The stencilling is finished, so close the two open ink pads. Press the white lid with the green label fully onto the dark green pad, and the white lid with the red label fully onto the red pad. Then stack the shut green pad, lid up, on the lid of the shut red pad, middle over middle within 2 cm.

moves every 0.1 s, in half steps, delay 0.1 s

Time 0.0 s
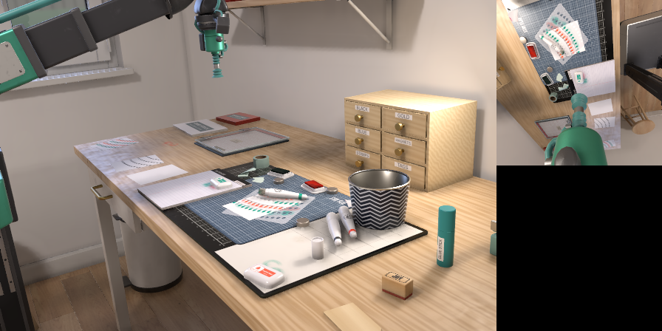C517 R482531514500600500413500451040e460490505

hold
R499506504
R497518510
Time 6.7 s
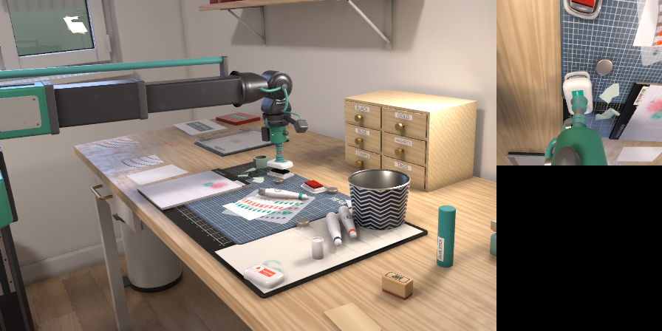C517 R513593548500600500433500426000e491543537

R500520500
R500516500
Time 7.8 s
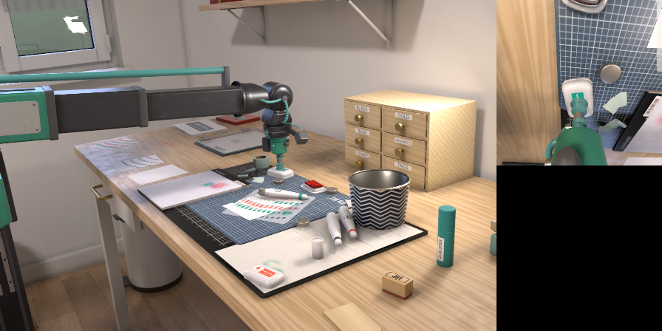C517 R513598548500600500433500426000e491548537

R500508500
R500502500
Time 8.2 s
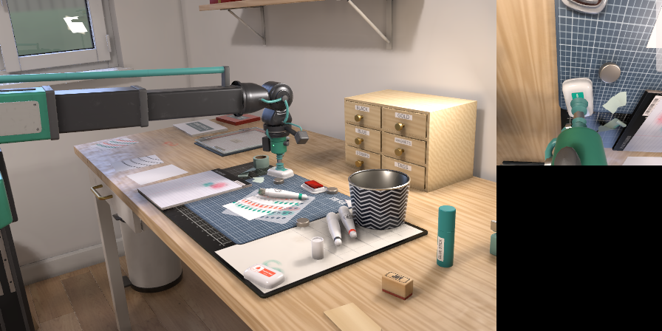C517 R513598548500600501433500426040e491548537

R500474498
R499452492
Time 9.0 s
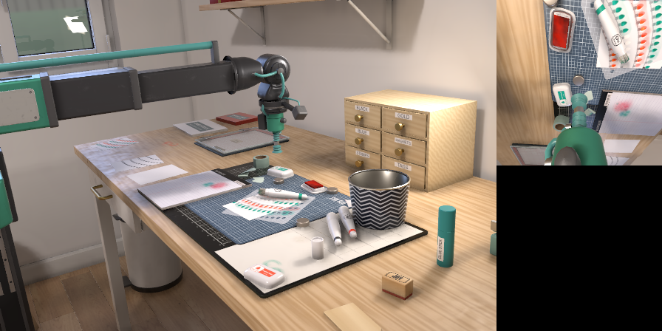C517 R511580530500600501433501426040e488532523

R487490387
R487490387
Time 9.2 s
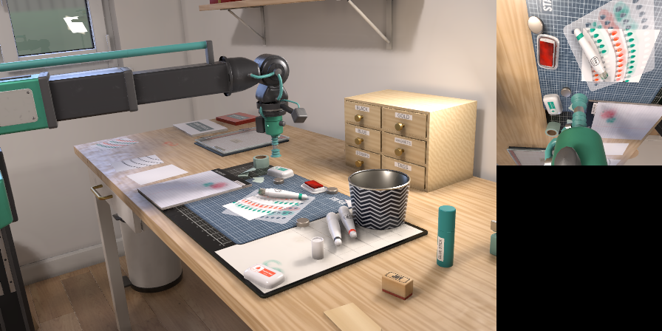C517 R510579518500600501433501426040e486531512

R487490385
R487490387
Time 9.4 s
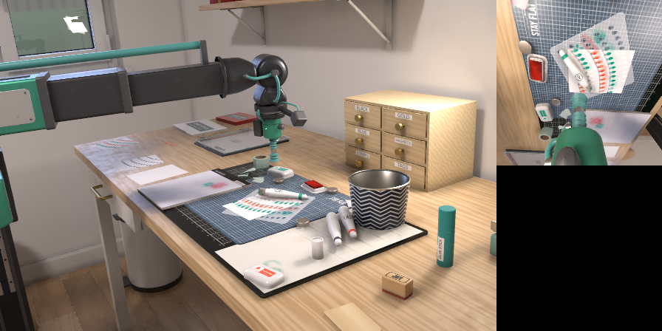C517 R508578506500600501433501426040e485530502

R486488389
R485488385
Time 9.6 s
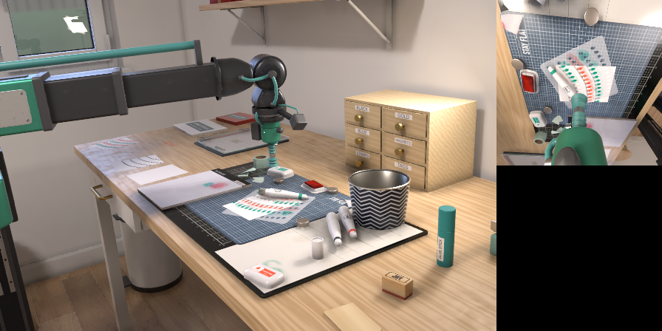C517 R507577495500600501433501426040e483529492

R487490387
R487490387
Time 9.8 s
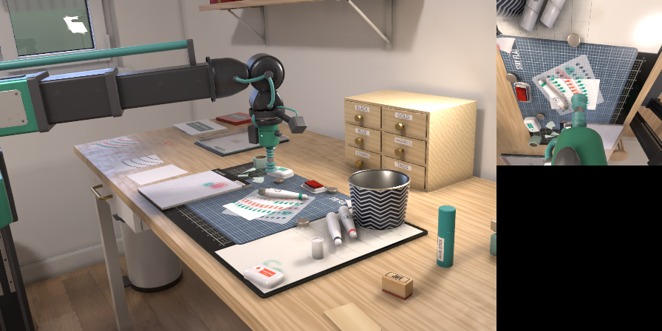C517 R506576483500600501433501426040e481528481

R487490387
R485490387
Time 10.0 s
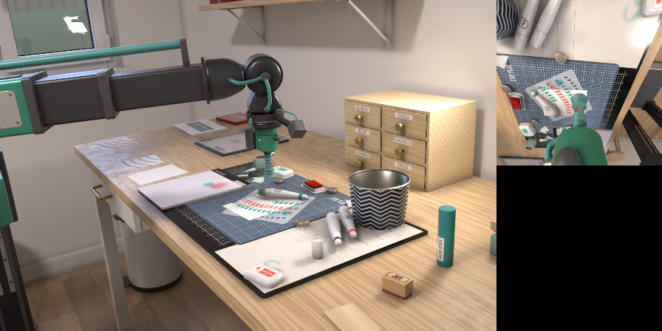C517 R504574471500600501433501426040e480527471

R486490389
R486488389
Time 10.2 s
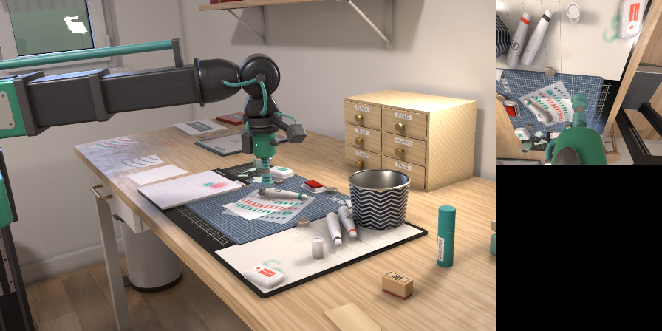C517 R503574459500600501433501426040e478526461

R487488387
R486490389
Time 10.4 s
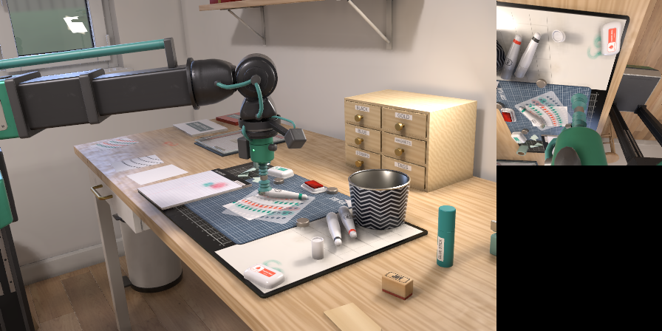C517 R501572447500600501433501426040e477525451

R488494395
R489506414
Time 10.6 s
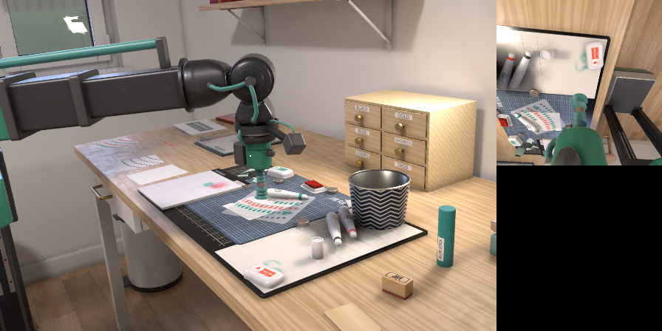C517 R500571436500600501433501426040e475524441

R493516434
R497520465
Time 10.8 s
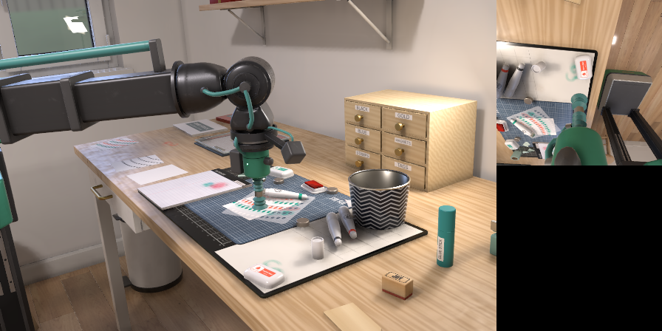C517 R499572427500600501433501426040e474525432

R498520486498500500500
R500514498
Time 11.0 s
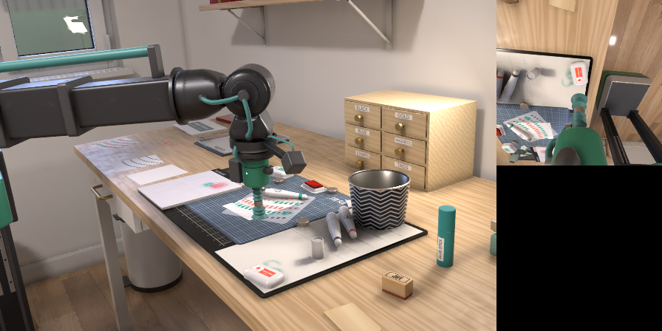C517 R499574424500600501433501426040e474527429

hold
hold
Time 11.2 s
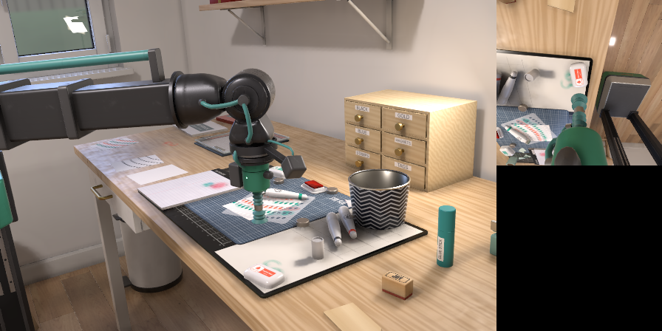C517 R499576424500600500433500425040e474528429

hold
R498510502
R498524502
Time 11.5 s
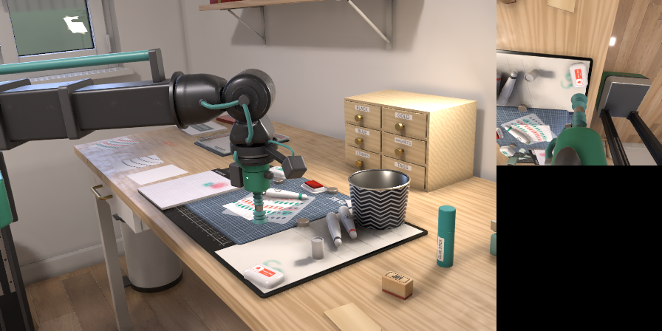C517 R499576424500600500433500426040e474528429

R500544502
R502562500
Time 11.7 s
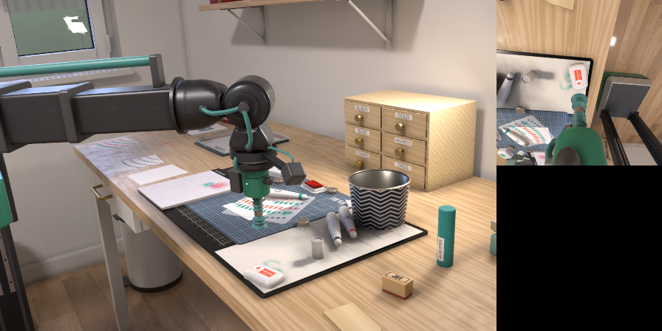C517 R498579424500600500433500426040e474530429

R500570500
R500568500
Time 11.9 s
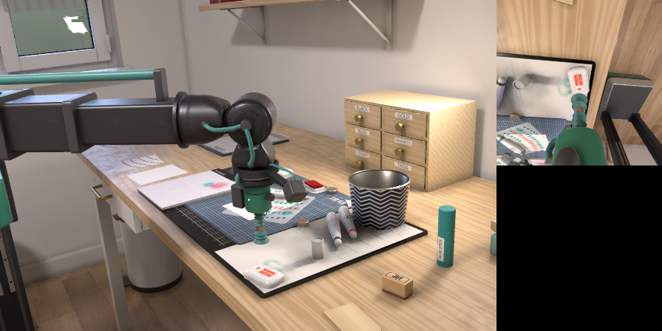C517 R499586424500600500433500426040e474535429

R500556502
R500540502
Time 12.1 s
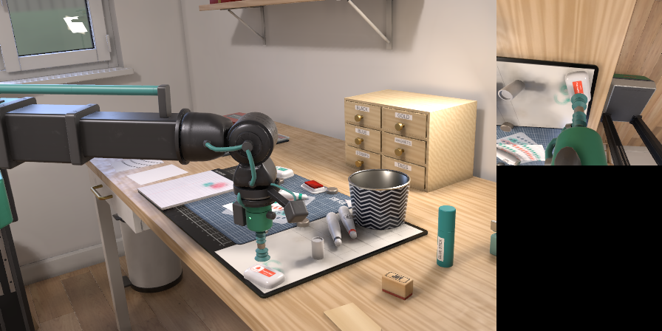C517 R499593424500600500433500426040e474542429

R500526500
R500516500
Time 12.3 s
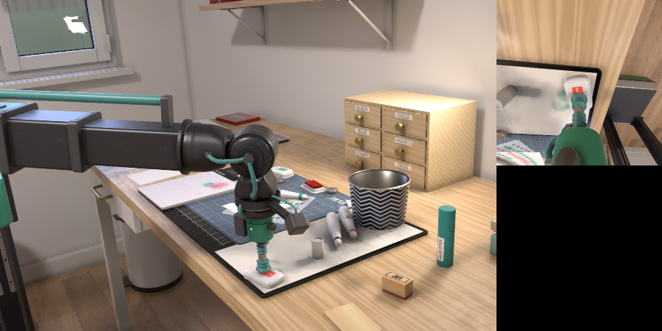C517 R499597425500600500433500426040e474546429

R500510500
R500506500
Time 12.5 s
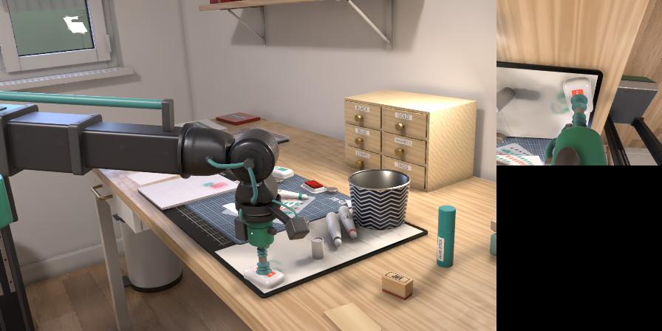C517 R499598425500600500433500426040e474547429

R500504500500500500460
hold
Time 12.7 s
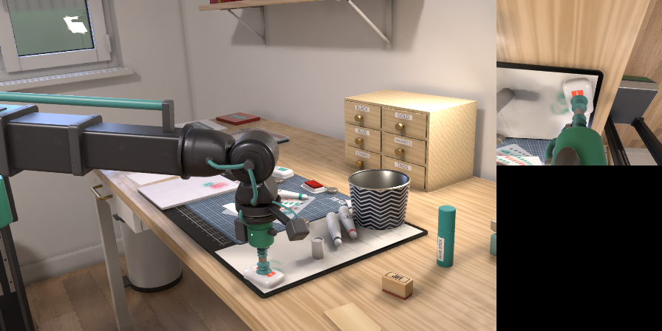C517 R499599425500600500433500426040e474548429

hold
hold
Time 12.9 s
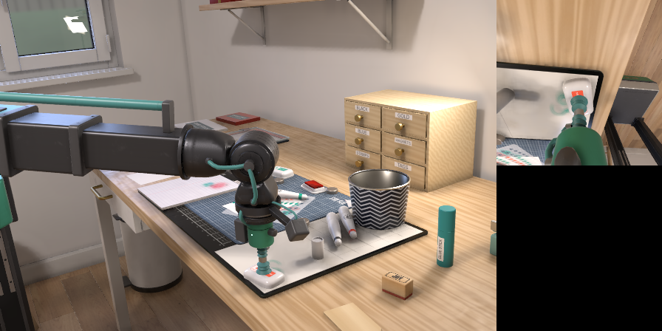C517 R499599425500600500433500426040e474548429

hold
hold
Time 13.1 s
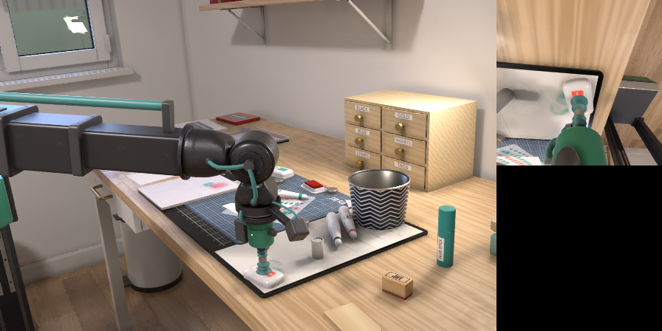C517 R499599425500600500433500426000e474548429

hold
hold
R500490500
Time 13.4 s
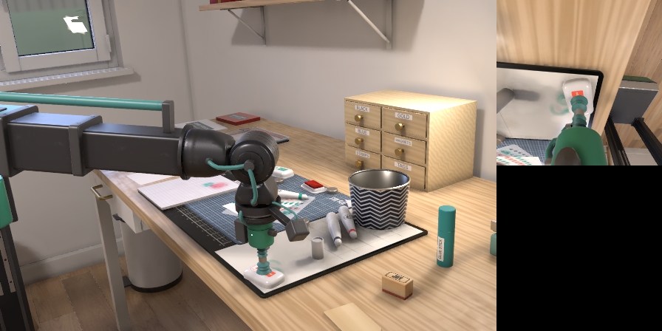C517 R499599425500600500433500426000e474548429

R500478500
R501454504
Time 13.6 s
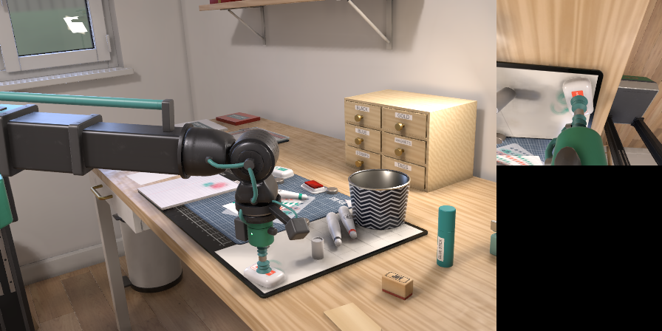C517 R499597425500600500433500426000e474547429

R504434513500502500500
R513426540500506500500
